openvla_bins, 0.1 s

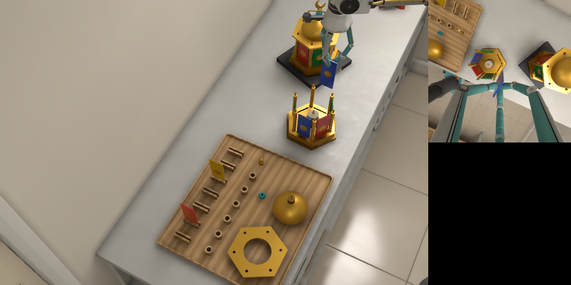R 344 -240 1532, 7 58 81, 56 -70 45, 1, tips 0 -9 199, 4 4 199, -5 4 199. Base. Camera 2274, -8 -55 -83

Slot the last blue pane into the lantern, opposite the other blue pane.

129 138 143 128 128 128 1 128 128 128 128 128 128 128 128 128 128 128 128
